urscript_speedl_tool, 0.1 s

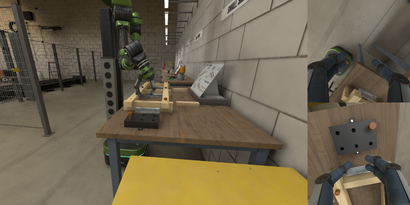R -47 162 678, -7 100 2, -98 -7 17, 30, tips 0 -24 145, 12 23 147, -12 23 146. L -178 158 1966, 0 100 0, 91 0 41, 60, tips 0 39 146, 12 -38 146, -12 -38 147. Base. Camera 306, 0 29 96, 100 -1 0

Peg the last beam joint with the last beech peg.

speedl(in_tool([0.199, 0.076, 0.077, 0.01, -0.03, 0.63]), a=5) # right
rq_move(195) # right
set_thumb([0.000, 0.000, 0.000]) # right
set_index([0.000, 0.000, 0.000]) # right
set_middle([0.000, 0.000, 0.000]) # right
speedl(in_tool([-0.002, -0.002, -0.002, 0.00, 0.00, 0.00]), a=5) # left
rq_move(133) # left
set_thumb([0.000, 0.000, 0.000]) # left
set_index([0.000, 0.000, 0.000]) # left
set_middle([0.000, 0.000, 0.000]) # left
set_base([0.000, 0.000, 0.00])
